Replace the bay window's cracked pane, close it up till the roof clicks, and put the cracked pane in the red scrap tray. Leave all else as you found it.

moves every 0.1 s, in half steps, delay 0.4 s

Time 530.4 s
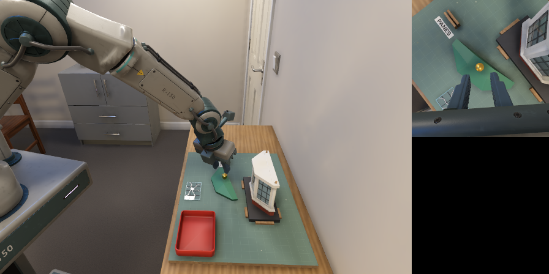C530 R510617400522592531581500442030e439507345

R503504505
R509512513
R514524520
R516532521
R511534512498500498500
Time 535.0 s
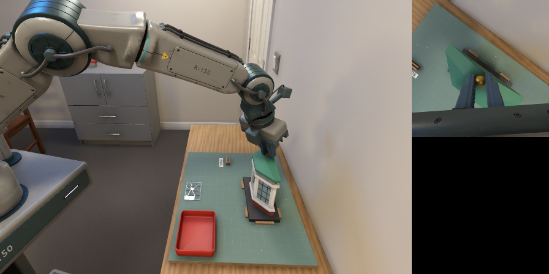C530 R542595388530592524563500422015e444513348

R498534500
R498536500
R498538500
hold
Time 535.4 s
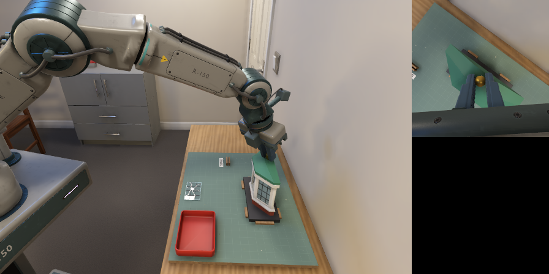C530 R542597388532592524563499422015e444513348

hold
R498532500
R500524500499500504500
R500516500498500502500
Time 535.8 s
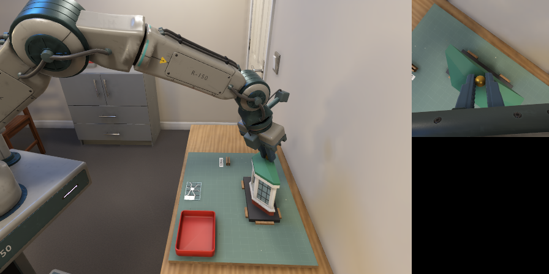C530 R542598388533591525563499422015e445513348

R500508500498500500500
R500502500
R500496500
R500494500500500498500
R500494500500500498500
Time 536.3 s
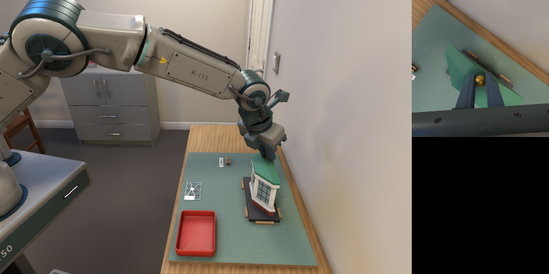C530 R542598388533591525563499422015e444513347

hold
hold
R500494500500500498515
hold
hold
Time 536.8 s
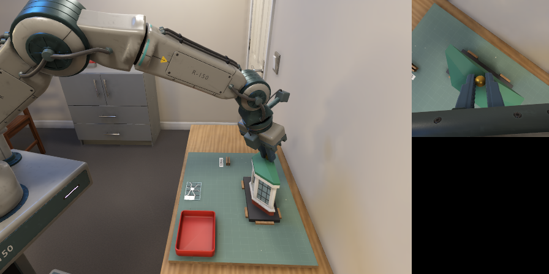C530 R542598388532591525563499422015e444513347

hold
R500496500
R498486500
R490472502500504500500
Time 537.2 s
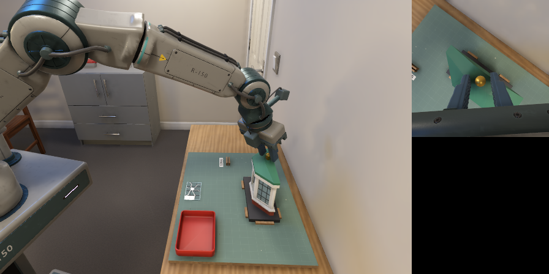C530 R542596388533591525563498422030e444512347

R478460502500510502500
R458464506499516504500
R437486511499522506500
R423514513499526506540
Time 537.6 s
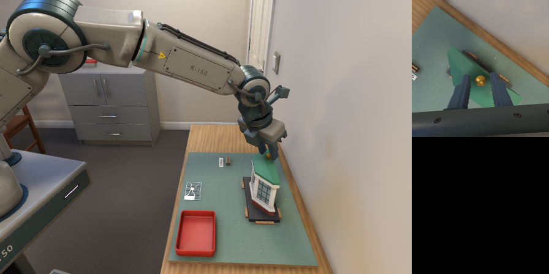C530 R541595388533591525562498422030e443512348

R419536514499528504540
R419550514499528504540
R421556514499528506534
R425558511499528506500
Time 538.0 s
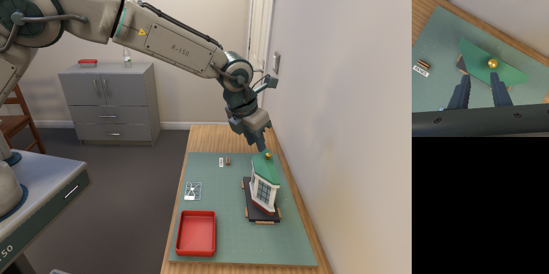C530 R531590389534592520551500414030e436503351

R425560511499528506500
R425564513499528506500
R427564513499526506500
R429564512499526506500
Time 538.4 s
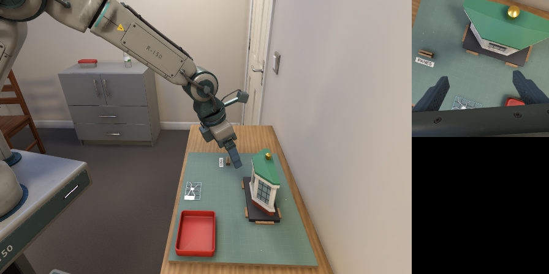C530 R513600392534594511531500405097e427495359

R433562511499526506500
R443552509499522504500
R460536506498516502500
R478522502498508502500
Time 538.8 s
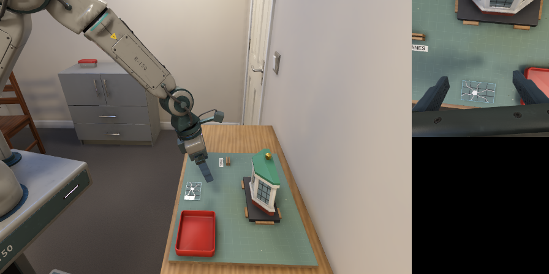C530 R497614394531595504511501401097e423493370

hold
hold
R500498500
hold
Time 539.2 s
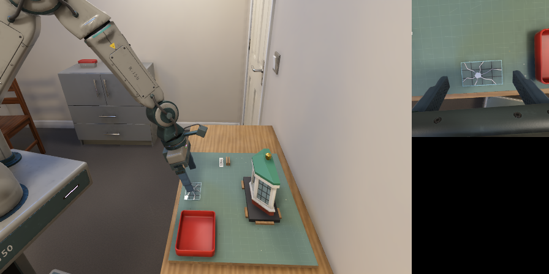C530 R487623396529596499497500400097e422495382

R502504500
R508510498
R514522497502502500500
R518534496
R515538495
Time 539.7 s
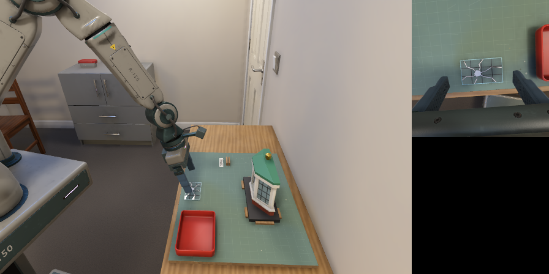C530 R486625396528596498496499400097e422496383

R510536498
R504528499
R502518500
R500508500
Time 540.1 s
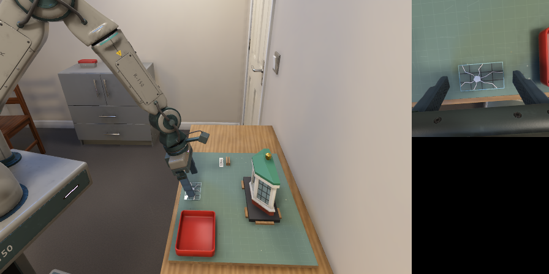C530 R488628395529596499495500400097e426499383

R500506500
hold
R500506500500500502460
R500506500500500502460
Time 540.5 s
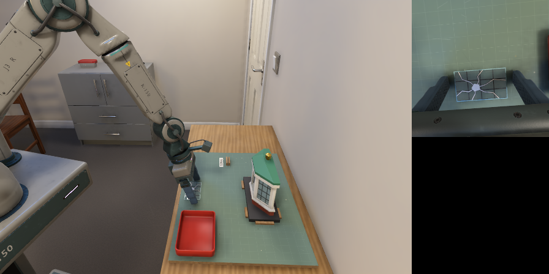C530 R490635395528596499495500400097e430503385

R500506500500500500460
R500506500500500500490
R500500498500500500490
R500490498500500500490
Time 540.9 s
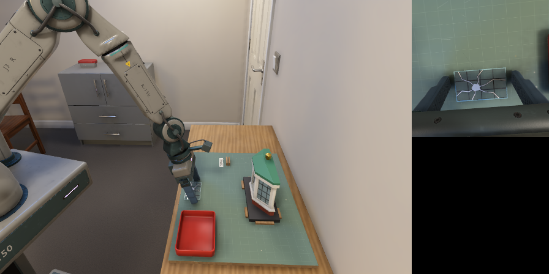C530 R490635395528596499495500400093e430503385

R500468490
R500444478
R499434455
R498442431
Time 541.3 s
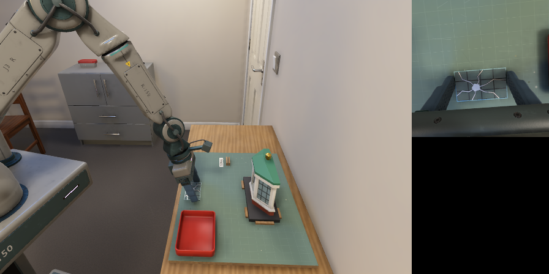C530 R490635395528596499495500400079e430503385

R498460411
R498480396
R497498394
R498510398
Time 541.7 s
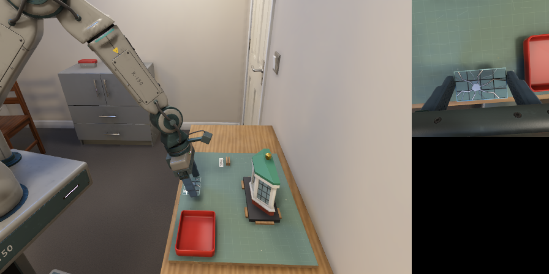C530 R490623388529596499495500400079e425497378

R499514414
R498512439
R499506465
R500502488
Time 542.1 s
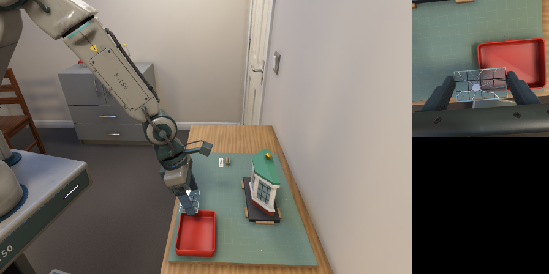C530 R490620366528596499495500400079e423492362

hold
hold
R500500500
R504502497
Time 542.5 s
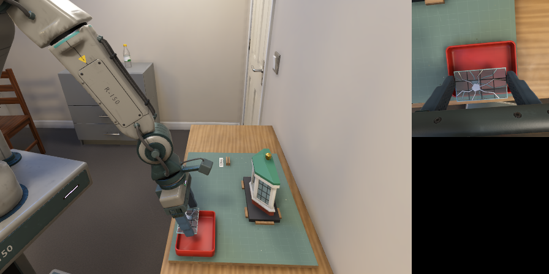C530 R490622355528596499495500400079e424493352

R510508498
R516516497
R522524496
R520532496
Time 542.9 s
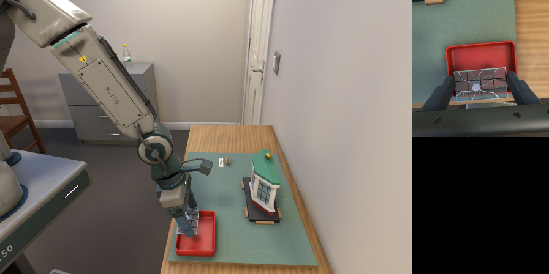C530 R490622355528596499495500400079e424493352

R512538498
R506534499
R502526500
R498520500
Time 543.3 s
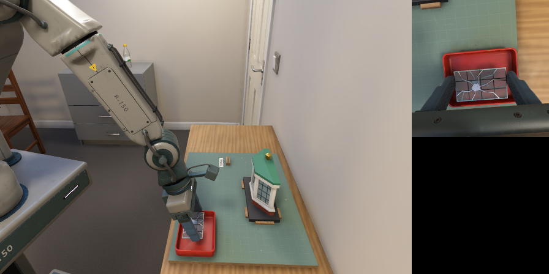C530 R493626354528596499495500400079e428496352

R500512500
R500506500498500500510
R500502500498500500508
hold
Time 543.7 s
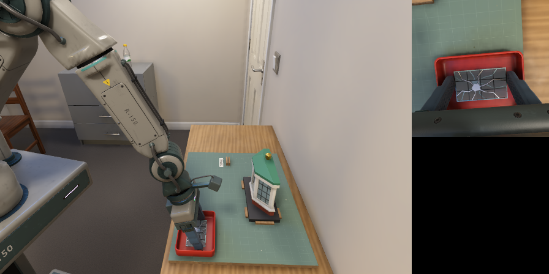C530 R495633354528596499495500400079e434500352

hold
hold
hold
R498492498
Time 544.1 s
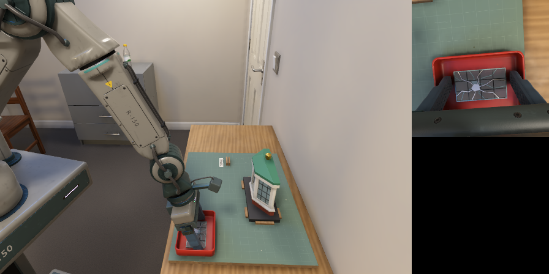C530 R495634354528596498495500400087e434501353

R498478498
R496456499
R490436500
R480420502e437450482
R472412502e427446482
R463414499e420448489
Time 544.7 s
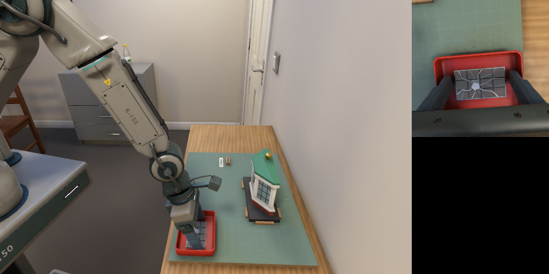C530 R495632354528596498495500400087e433500353

R462422502e422456497
R468440502
R478462502
R490484502
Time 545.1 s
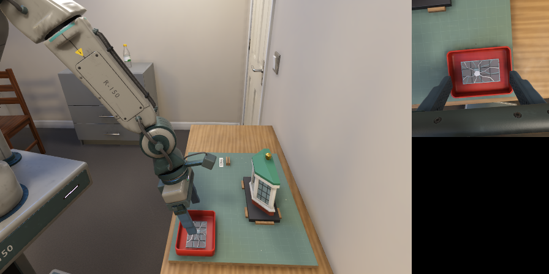C530 R490616354528596498495500400087e420490350

R498496500
hold
hold
hold
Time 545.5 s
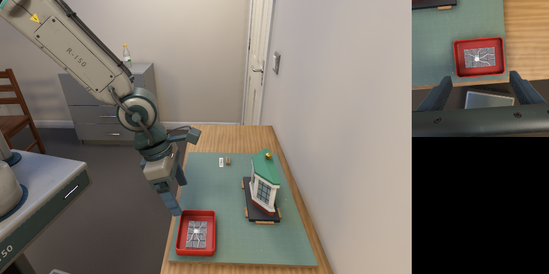C530 R484602355528596498495500400087e407482350

hold
hold
hold
hold
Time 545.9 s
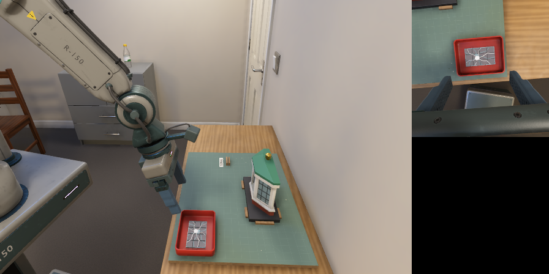C530 R483602355528596498495500400087e406482350

hold
hold
hold
hold
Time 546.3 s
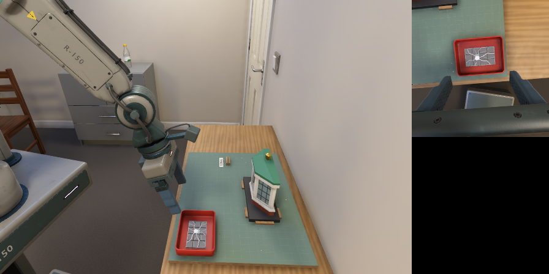C530 R483602355528596498495500400087e406482350

done
